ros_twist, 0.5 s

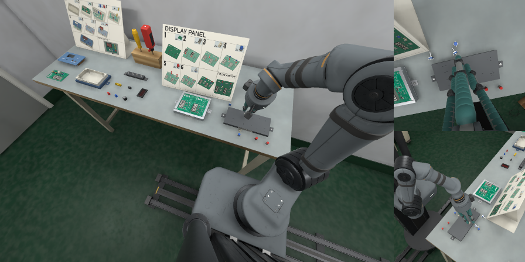R 490 89 63, 35 0 -94, 47 -87 17, 26. Base. Camera 0 190 635, 44 16 -88, 33 -94 0

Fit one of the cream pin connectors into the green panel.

twist: {linear: {x: -0.007, y: 0.000, z: -0.054}, angular: {x: 0.00, y: 0.00, z: -0.02}}
gripper: {position: 0.026}
cmd_vel: {linear: {x: 0.000, y: 0.000}, angular: {z: 0.000}}
